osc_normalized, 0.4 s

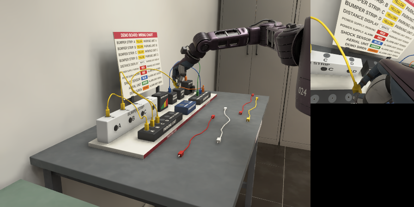R 349 -538 190, 20 14 -97, 46 -89 -3, 3, tips 13 28 104, 14 49 105, 6 38 53, -8 35 47, -18 35 43. Base. Camera 512 549 396, -6 -96 -26, -100 7 -1

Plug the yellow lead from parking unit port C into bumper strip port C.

[0.530, -0.044, 0.058, 0.203, -0.418, 0.018, 1.00, 0.000, 0.000, 0.000, 0.000, 0.000, 0.000, 0.000, 0.000, 0.000, 0.000, 0.000, 0.000, 0.000, 0.000, 0.000, 0.000, 0.000, 0.000]
